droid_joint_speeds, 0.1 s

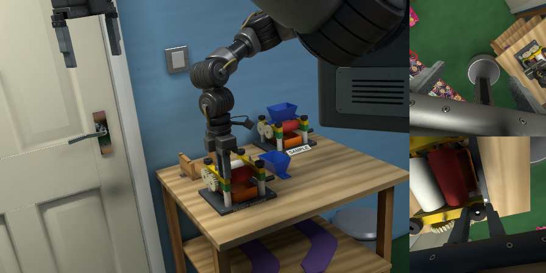R joints 79 13 -106 89 -71 -11 111, 491 -102 120, 0 0 -100, -82 58 0, 27. L joints 136 19 -128 88 -72 43 151, 555 226 518, 0 0 -100, 0 -100 0, 110. Torso joints 881. Base. Camera -55 778 611, 53 -78 -34, -84 -52 -12

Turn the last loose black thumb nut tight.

[-0.03, 0.00, 0.05, -0.01, -0.04, -0.03, 0.27, 0.83, 0.00, 0.00, 0.00, 0.00, 0.00, 0.00, 0.00, 0.00, 0.000, 0.000, 0.000, 0.00]
